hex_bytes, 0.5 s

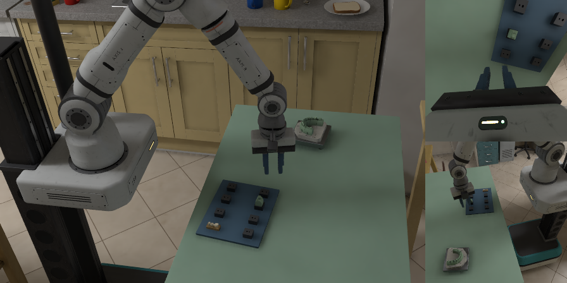R 99 879 1040, 1 100 1, -100 1 1, 26. Base. Camera 968, -5 60 80, 100 8 0

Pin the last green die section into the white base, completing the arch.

AEC9BD8D780A800BB6C39800800800
